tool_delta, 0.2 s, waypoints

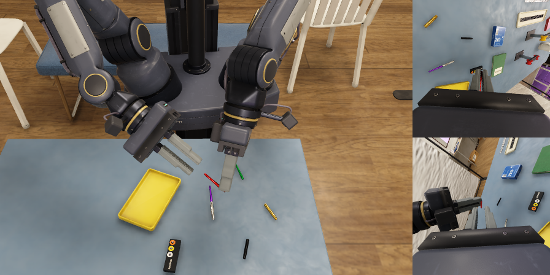R -28 558 465, 77 45 -45, -62 69 -37, 16. L 38 584 437, -19 83 -53, -19 -56 -81, 5. Camera 750, 0 72 69, 100 0 0

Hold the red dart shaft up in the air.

R500497528499499502500 L500503498500499496495
